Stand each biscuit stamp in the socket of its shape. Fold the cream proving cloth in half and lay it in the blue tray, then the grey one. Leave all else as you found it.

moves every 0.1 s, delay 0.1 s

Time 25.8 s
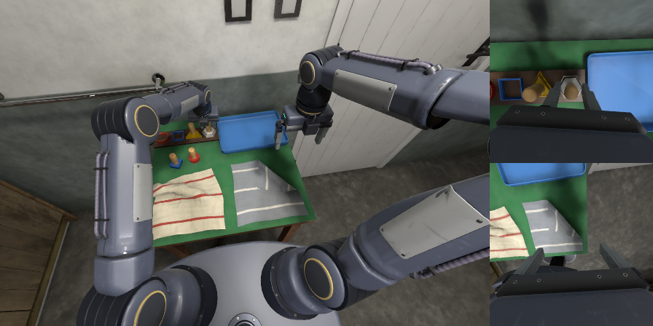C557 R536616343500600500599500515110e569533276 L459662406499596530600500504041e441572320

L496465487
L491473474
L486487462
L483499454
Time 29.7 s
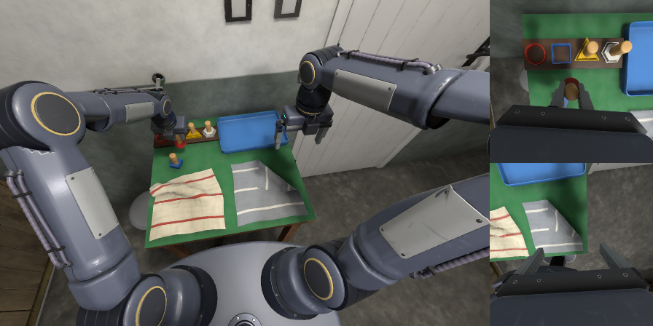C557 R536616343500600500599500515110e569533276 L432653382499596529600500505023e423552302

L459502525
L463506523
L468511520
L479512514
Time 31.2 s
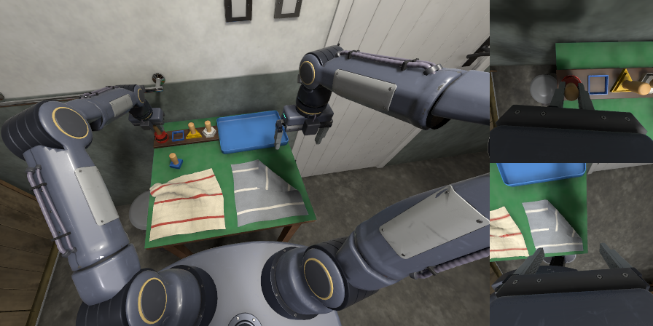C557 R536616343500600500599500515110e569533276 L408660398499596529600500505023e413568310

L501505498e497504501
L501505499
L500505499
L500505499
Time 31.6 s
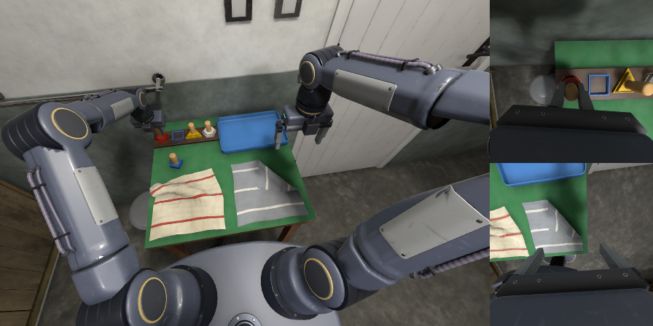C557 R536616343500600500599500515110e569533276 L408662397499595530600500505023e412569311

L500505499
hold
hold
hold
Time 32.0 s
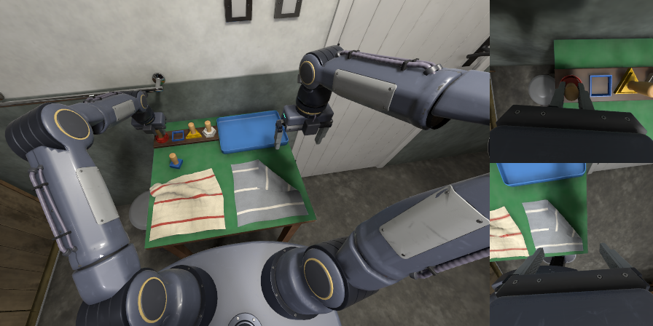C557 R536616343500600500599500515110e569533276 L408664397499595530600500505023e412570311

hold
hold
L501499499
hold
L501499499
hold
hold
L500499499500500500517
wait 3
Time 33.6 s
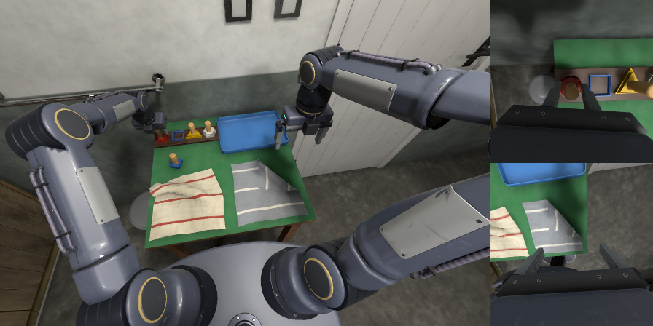C557 R536616343500600500599500515110e569533276 L409664397499595530600500505040e412569311

L505466492
L512468482
L521480470500501500500
L526493461500502500500
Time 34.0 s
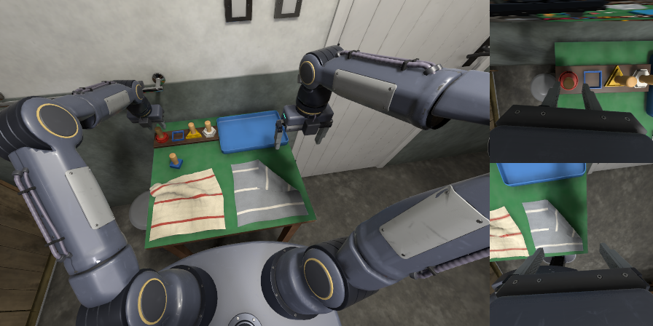C557 R536616343500600500599500515110e569533276 L411652394499595530600500505047e413561306

L528503458500502500500
L528507458500502500500
L527507461500502500500
L521506468
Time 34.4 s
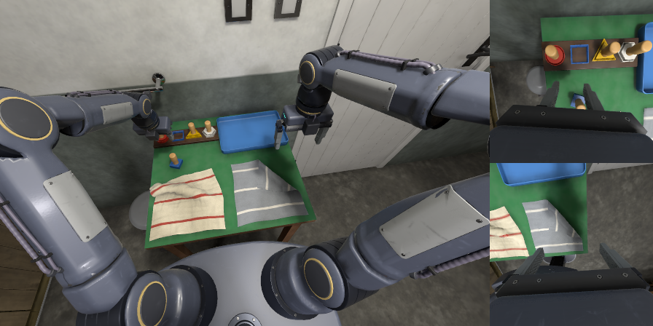C557 R536616343500600500599500515110e569533276 L423652377499595530600500502047e416550296

L514504478499501500500
L509502487
hold
L501500498
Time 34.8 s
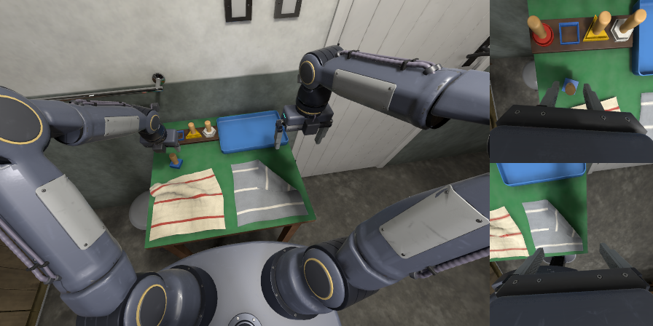C557 R536616343500600500599500515110e569533276 L429654367500595530600500501047e419546292

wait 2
L500499499
hold
L500503498
L500511498
L499519497
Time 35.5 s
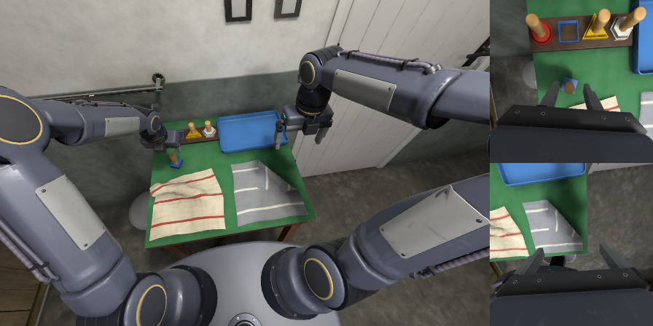C557 R536616343500600500599500515110e569533276 L430655367500596530600500501047e419546292

L498524497
L499523497
L500518498
L500511499
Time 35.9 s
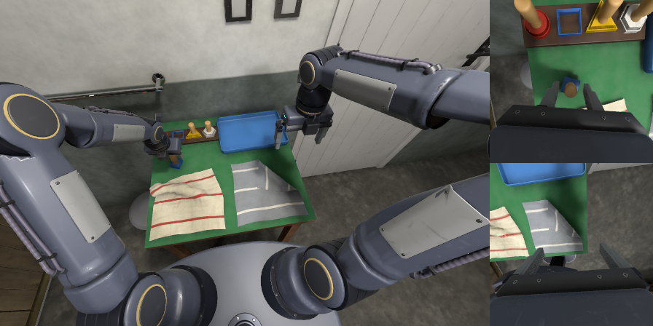C557 R536616343500600500599500515110e569533276 L429664366500596529600500501047e420549297

hold
hold
hold
L500499499500500500460
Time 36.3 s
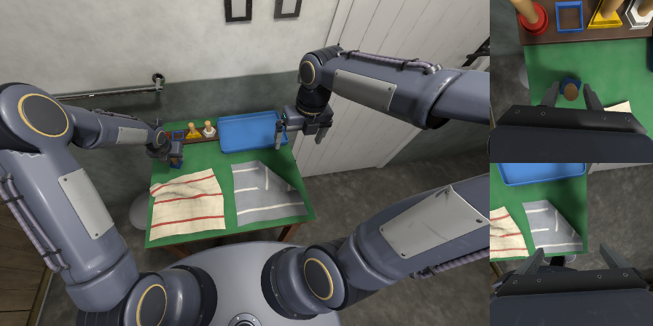C557 R536616343500600500599500515110e569533276 L429667366500596529600500501047e421551299

L500499499500500500460
L500499499501500500460
hold
L500499499500500500464
hold
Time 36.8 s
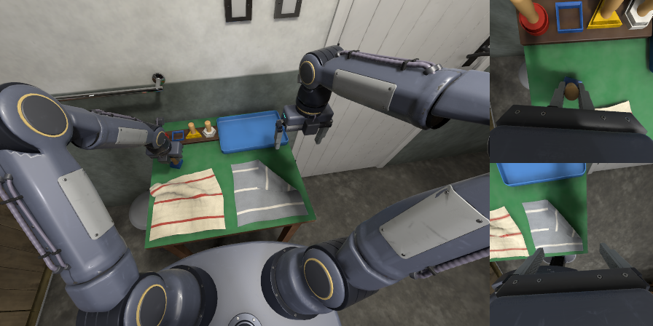C557 R536616343500600500599500515110e569533276 L429667366500595530600500501024e421550299

hold
hold
L500495499
L500488500
L500478504500497500500
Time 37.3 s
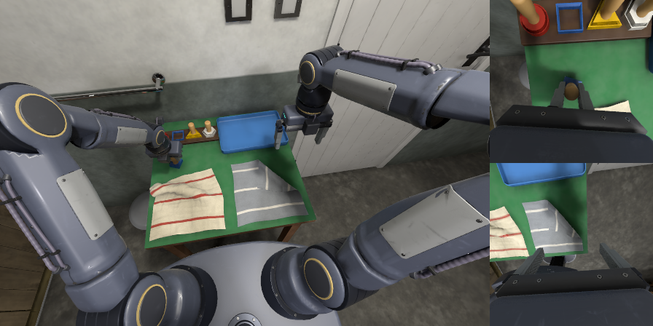C557 R536616343500600500599500515110e569533276 L429666366500595530600500501024e420550298

L499469510500493500500
L497469521500490500500
L495479535500489500500
L495490545500488500500
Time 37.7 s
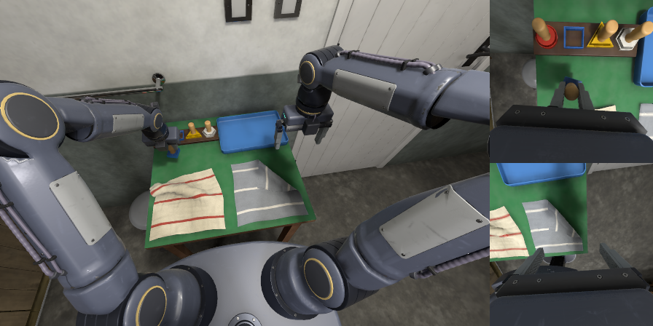C557 R536616343500600500599500515110e569533277 L428654375496596529599500514024e422548297

L495497548500487500500
L495503544501488501500
L495509540501490501500
L496512532501491500500
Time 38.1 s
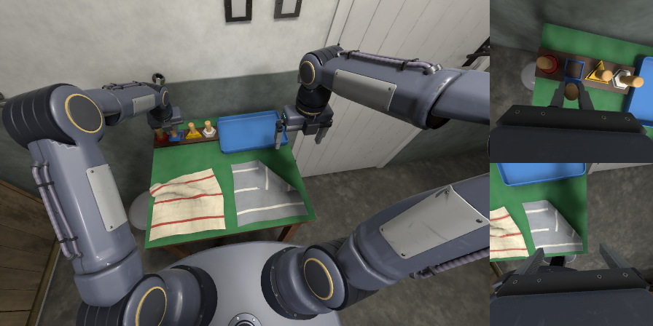C557 R536616343500600500599500515110e569533276 L426654393491596528596500529024e427556307

L497511519501494500500
L498507510501497500500
L499503503
L500501500500499500500
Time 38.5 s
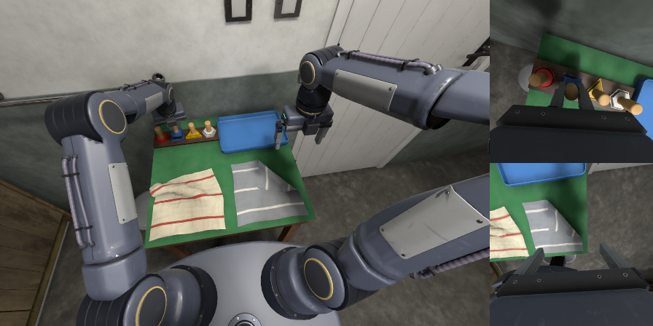C557 R536616343500600500599500515110e569533276 L425659401489595528593500536024e429565315

hold
hold
hold
L500500499
L499502498
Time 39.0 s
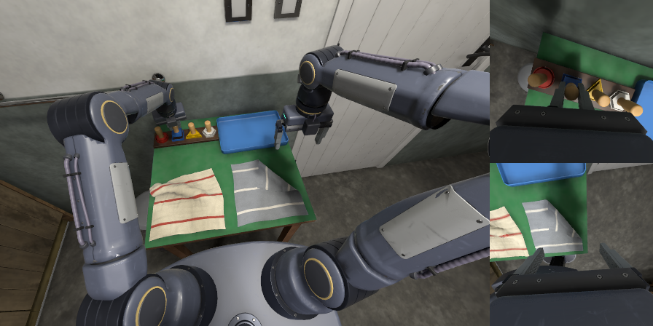C557 R536616343500600500599500515110e569533276 L425659401489596527593500537024e430566315

L499504498500499500500
L499505498
L500505498
L499505498
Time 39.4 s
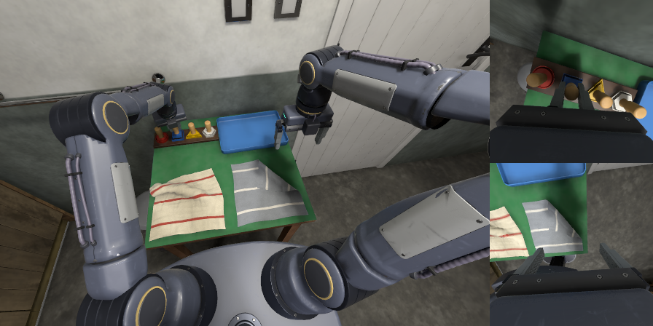C557 R536616343500600500599500515110e569533276 L425661400489596527593500538024e430566316

L499505499
L500506499
L500505499e496505502
hold
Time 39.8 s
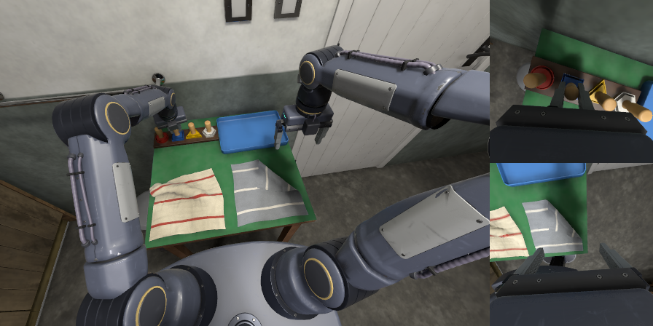C557 R536616343500600500599500515110e569533276 L425664400488596527593500538024e430567316

L500500499
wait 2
L501500499500500500517
hold
L500500499
hold
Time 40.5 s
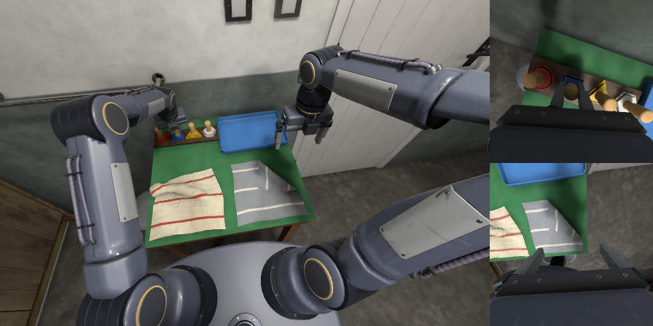C557 R536616343500600500599500515110e569533276 L425664400488595527593500538024e429568316

hold
hold
R498501498500499500460 L500495499
R493503497500495500460 L500487499
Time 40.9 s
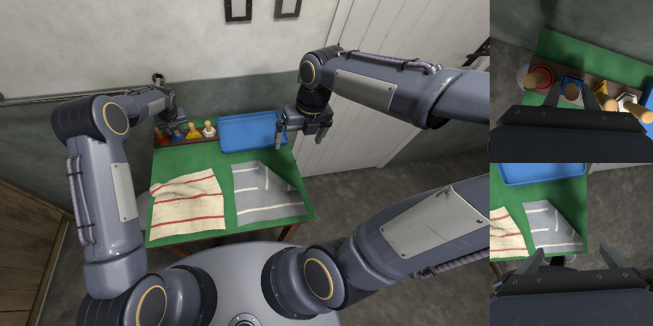C557 R536616343500600500599500515110e569533276 L425664400489596527593500538041e429568316

R486507496500491500460 L500478496500502500495
R479511495500487500460 L500470488499507500500
R473515493500483500460 L500470478498513501500
R469517491500479500461 L499478468497521502500
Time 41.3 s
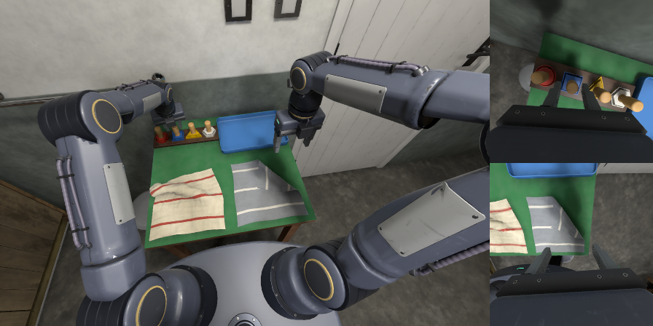C557 R530619342500600500596500527074e568533279 L425656398490596527594501533041e427563312

R466519491501477500500 L499488461495526502500
R465520491500477500500 L499498457495528502500
R465519492500477501500 L500504457495527503500
R465520492500476501500 L500507456495528503500
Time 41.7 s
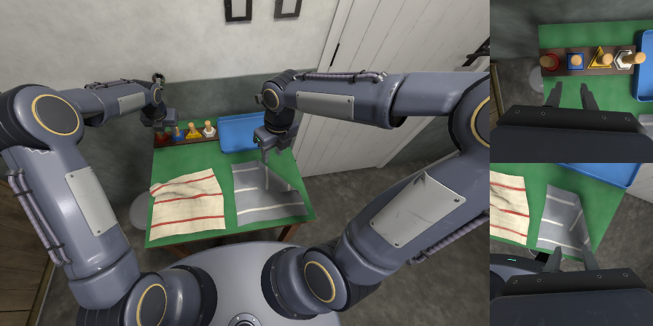C557 R516627339501600500583500556035e564534287 L425650383496597525600505499036e420553301

R466519491500477500500 L500508457495528503500
R465519491500477500500 L499509457495528502500
R465520492501477501500 L499509456495528502500
R466521492500477501500 L500508456495528503500
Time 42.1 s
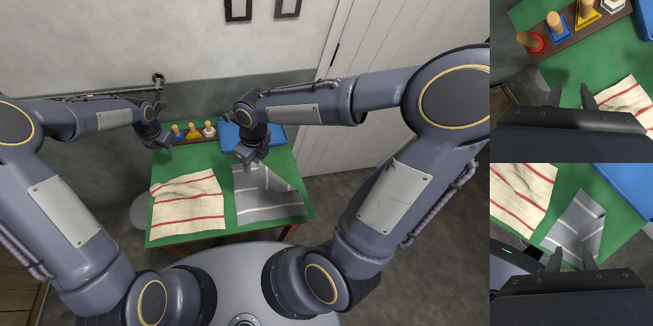C557 R501636336501600499558500581035e556537297 L424654365501598519591507458036e413549292

R468523492500477500500 L500508456495528503500
R469525492500477500500 L499508456494528503500
R470527493500477501500 L499508456494528503500
R473529493500477501500 L499508456495528503500
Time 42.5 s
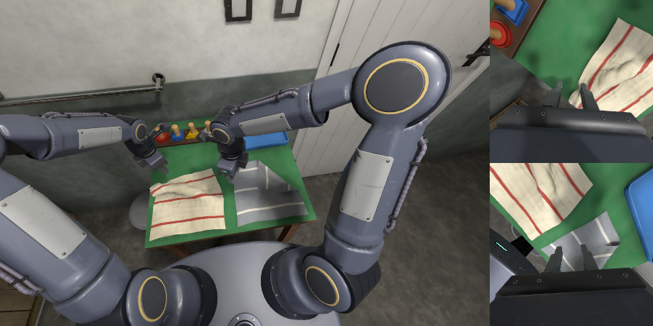C557 R487646333501600499528500596035e545542307 L424657347503599511566506425036e408546284

R476529494501478501500 L499508457495527502500
R479525495501481501500 L499507461495525502500
R483520495500485500500 L499506467496522502500
R489514496500489500500 L500504476497516502500
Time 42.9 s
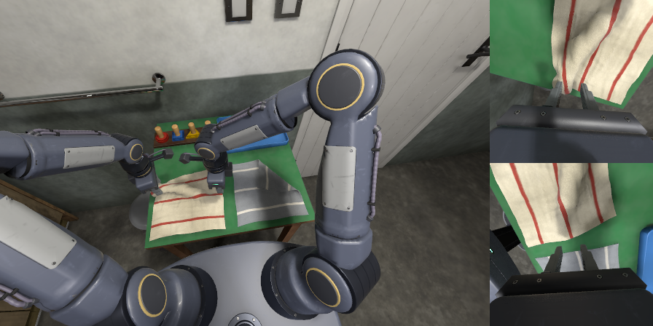C557 R476658330500600500496500600035e535549316 L423661329502600503531502405036e406544277

R494508498500493501500 L500502486498509501500
R498503499 L500501493
L501500497500501500500
hold
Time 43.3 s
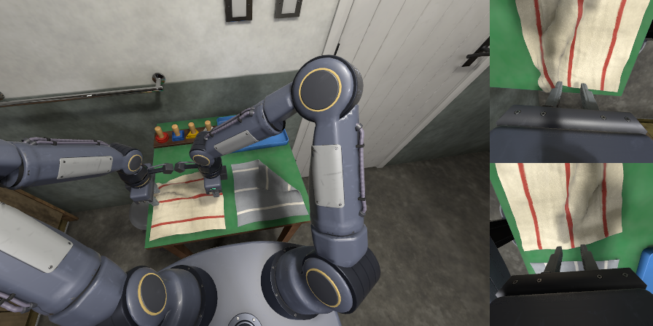C557 R473662330500600499485501599035e531552319 L423663322500600500516500401036e405543275

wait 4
R501499499
hold
hold
R500508499501500500500 L500508499
R498518498 L500518499
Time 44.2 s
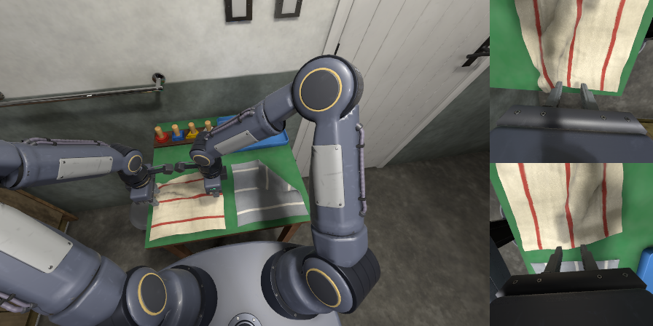C557 R473662329500600499485501599035e531552319 L423662322500600500515500401036e405543275

R497524498 L500523499
R497523499500500499500 L500522499
R498519499 L501518498
R500513499 L501512498
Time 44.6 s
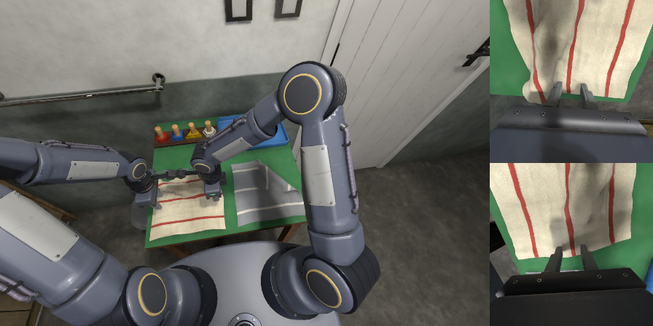C557 R472671329500600500485500599035e525556321 L423671322500600500515500401036e404547282

R501506499 L501506499
L501502499
R501502499
L501502499500500500500
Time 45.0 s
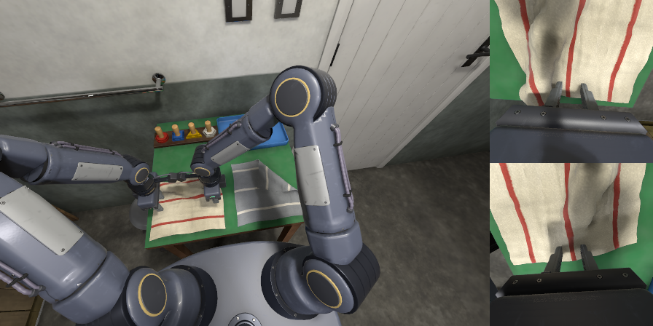C557 R471674329501600500485500599035e523558322 L422674322500600500515500401036e404549285

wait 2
R502502499500500500490 L500502499500500500490
R502501499500500500490 L500501499500500500490
R502501499500500500490 L500501499500500500490
hold
R502501499500500500490
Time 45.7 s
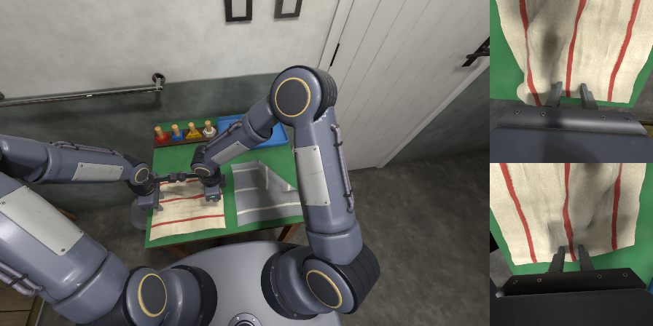C557 R471674329500600500485500599026e523558322 L422674322500600500515500401028e404549285

R502501499500500500490 L500501499500500500490
R502501499500500500490 L500501499500500500490
L500501499500500500490
hold
hold
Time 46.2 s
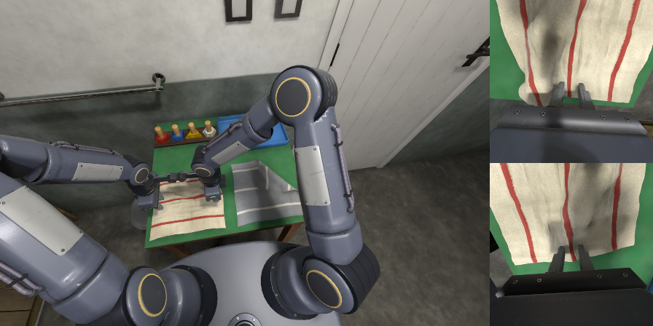C557 R471674329500600500485500599026e523557322 L422674322500600500515500401026e404549285

R501501500500500500492 L500502499500500500492
R501501500500500500492 L500502499500500500492
R501501499500500500495 L501502497499500500495
hold
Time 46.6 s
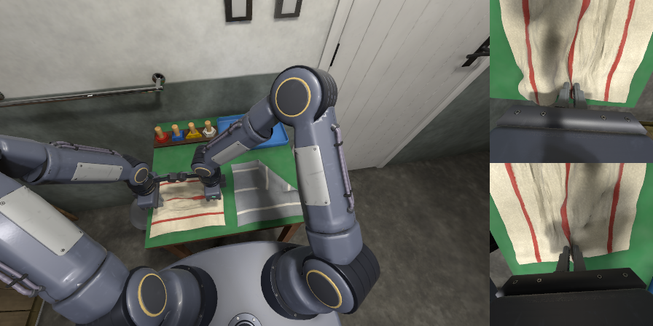C557 R471674329500600500485500599007e523558322 L422674322500600501515501401008e404549285

hold
R502501499500500500507
hold
hold
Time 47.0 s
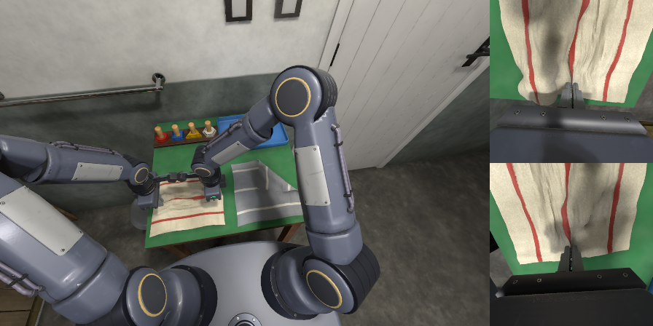C557 R471674329500600500485500599003e523557322 L422674322500600501515501401003e404549285

R502501500
hold
R502501500500500500495
R502501499500500500495
R501501499500500500495
hold
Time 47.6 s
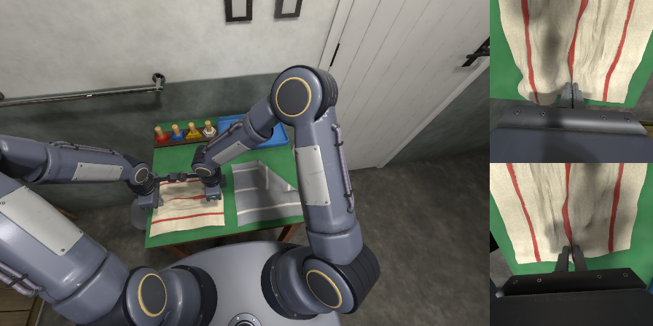C557 R472674329500600500485500599010e524557322 L422674322500600501515501401003e404549285

hold
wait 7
R501494499 L501494497
R501484499 L501485497
R501471499 L501472499
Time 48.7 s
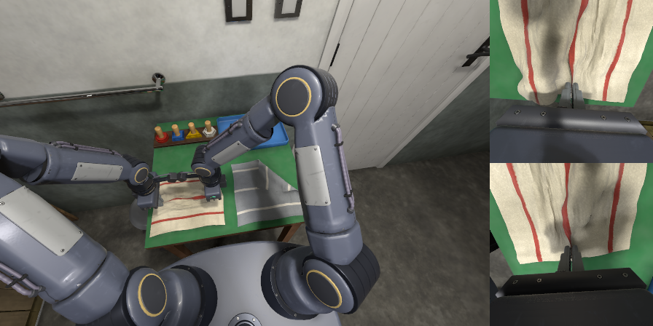C557 R472674329500600500485500599002e524557322 L422674322500600500515500401003e404548284

R501463499 L500463499
R501461500 L500460499
R501463500 L501462499
R501471499 L501471500
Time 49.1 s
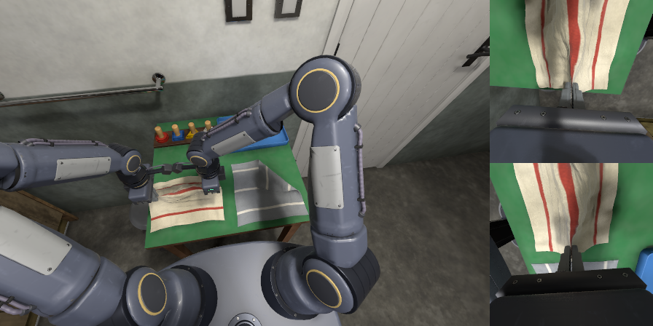C557 R472659329500600501485500599002e531550317 L422659321500600500515500401003e406542272

R501480499 L501481500
R501490500 L501490500
hold
R501500499
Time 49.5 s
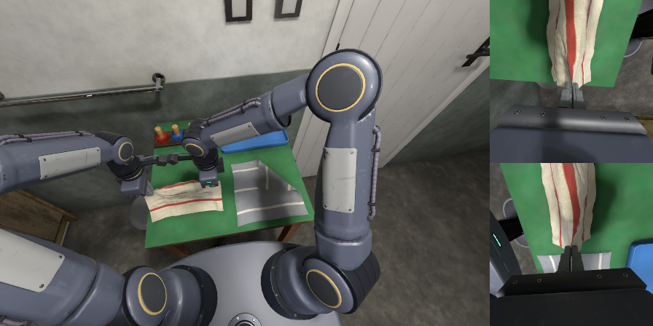C557 R472650329500600500485500599002e534547314 L422650322500600500515500401003e408539266

L500499499
L500499499
hold
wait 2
R501490500499500501500 L502490500
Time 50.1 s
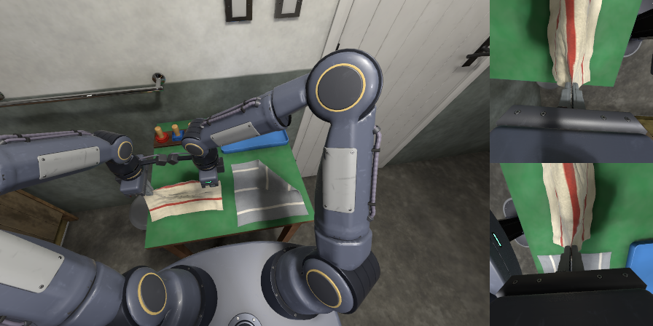C557 R472650329500600500485500599002e534547314 L422650322500600500515500401003e408539265

R502479501 L503480501500500499500
R508469506 L509470506
R515466512501500500500 L515467512501500500500
R525472522503500500500 L526472522503500501500
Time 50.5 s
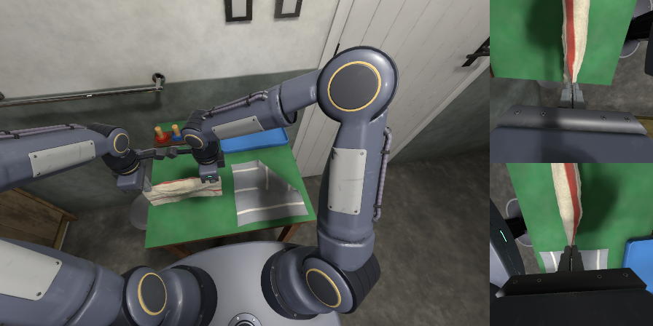C557 R473643330500600499485500599002e539545312 L424643323501600500515500401003e409537262

R533483530505500501500 L534482529505499501500
R538493534505500501500e528498495 L538492533507499501500
R539497535505500501500e526500497 L539497534507500501500
R539499534506500501500e523500496 L539499534507500501500
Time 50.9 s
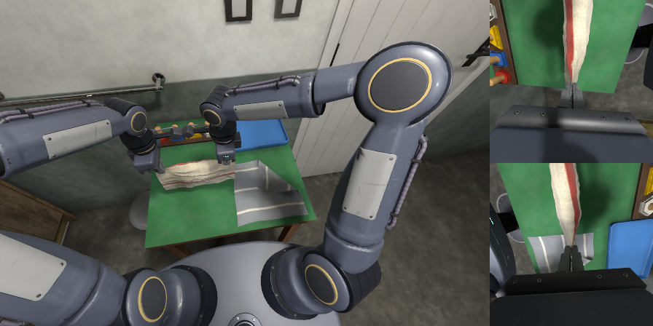C557 R486635342498600505485495599002e550542308 L436635335499600507516507401002e411538267

R538500534506499501500 L539500534508500501500
R539500534506499500500 L539500534508500501500
R539499536506500500500 L540499535507500501500
R539499535506500501500 L539499535507499501500e519511533
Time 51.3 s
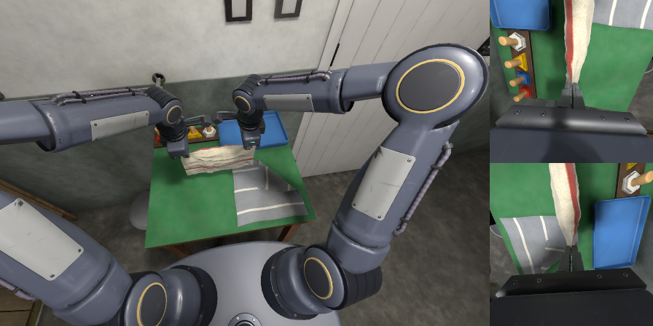C557 R502635357497599513484487598002e559542306 L453635350498599517516517403002e417541281

R538499535506500501500 L537499534508499501500
R538499537506500501500 L538500535508500501500
R535499537506500501500 L536499536507500501500
R531500540506500501500 L531500540507500501500
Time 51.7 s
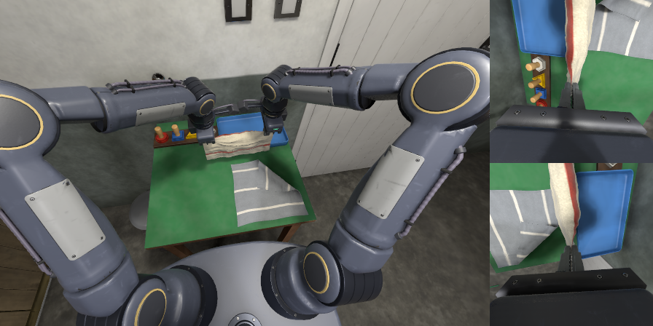C557 R518635373496598521484478596002e566544305 L470635365496596526516527405002e426545294

R525500543506500501500 L525500544508500501500
R518500548506500500500 L518500548508500501500
R510500550506499500500 L510500549508500501500
R502500551506499501500 L501500551508500501500
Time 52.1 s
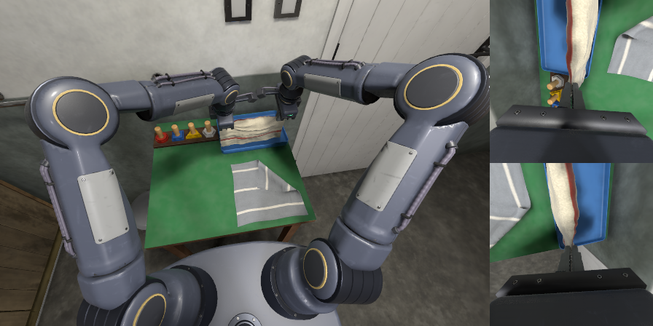C557 R530635394494595530484470594002e568551314 L481635386494593537516537409002e439555308

R496501552506500501500 L495500551508500501500
R492500550506500501500 L491500550507500501500
R490501550506500501500 L489501550507500501500
R490506544505500501500 L490507544507499501500
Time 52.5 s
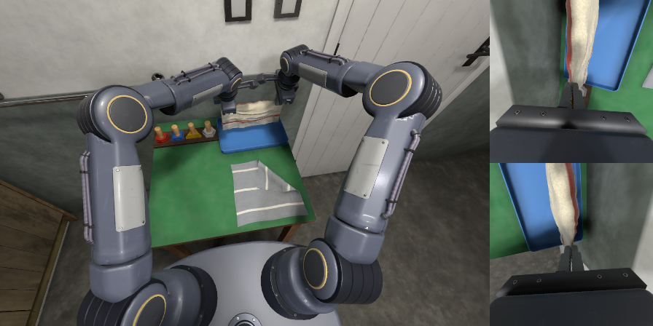C557 R530636414493593536484463592002e564559323 L481636405492589545515545412002e444563315

R491513533504500500500 L492513534506499501500
R495521517503500500500 L495522518
R498527501 L497528501501500500490
R501528488 L500527488501500500500
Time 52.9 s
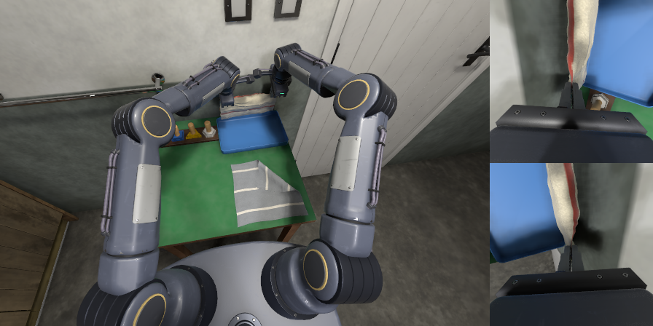C557 R527641428492591541484459590002e559570332 L478642420491586551516552416002e448575321

R502523480502500500500 L503523480e495495497
R504519476 L504520475501501500500
R504519474 L504519474501500500500
R504518474501500500500 L504518474501500500500
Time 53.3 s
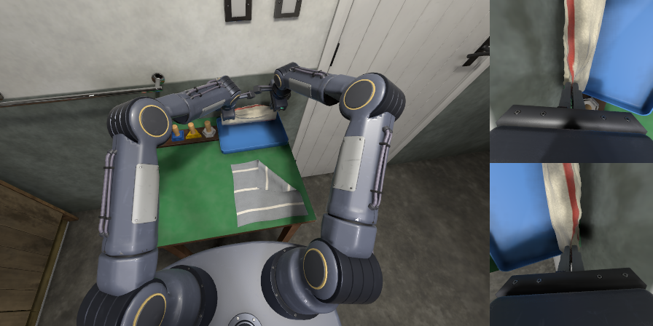C557 R528652422492590542484457589002e562568330 L479652413491585552515553416002e446572320

R504518474 L504519474501500500500
R504519473501500501500 L504519473501500500500
R504519473 L504518473502500500500
R504519474501500500500e501495496 L504518474
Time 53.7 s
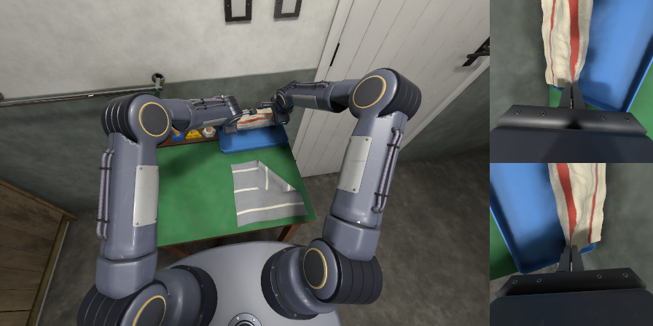C557 R530661411492590544485455588002e563564327 L481661403491584553515554417002e449567317

R503517475 L504518475501500501500
R503515478 L503516478
R502512482501500500520 L502512482501500500520
R501506490 L501506490
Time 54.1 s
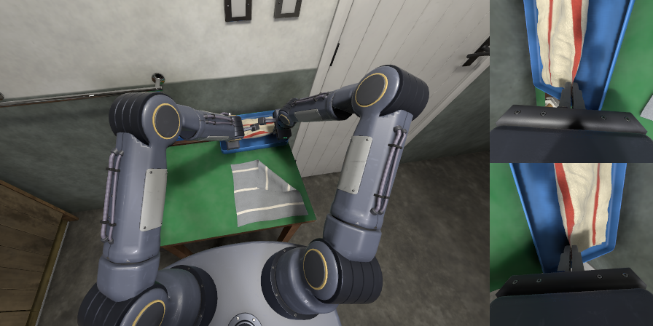C557 R531669401491589545485455588002e562561325 L483669392490583555515556418002e455564315

L500502496
hold
hold
hold
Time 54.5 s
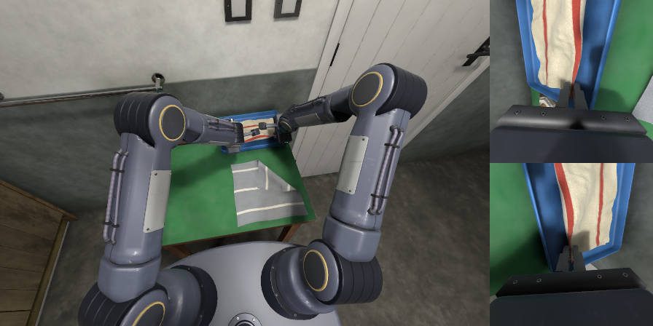C557 R532670399491589545485454587013e561560325 L483670390491583555515556419015e457564314

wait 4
R499499499 L499499499
hold
hold
R499499499
hold
R499498498
R500491496 L500493495
R501483492 L501485491
